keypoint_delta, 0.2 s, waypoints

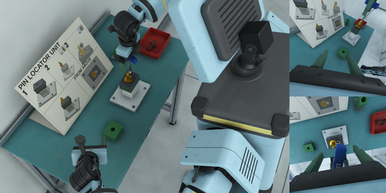R -63 951 777, 1 100 0, 44 -1 90, 94. L -185 993 450, -4 57 82, 100 0 5, 60. Base. Camera 2023, 0 84 54, 100 0 0

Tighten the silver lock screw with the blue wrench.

R499499500600499501401501501 L499500500 B500500500
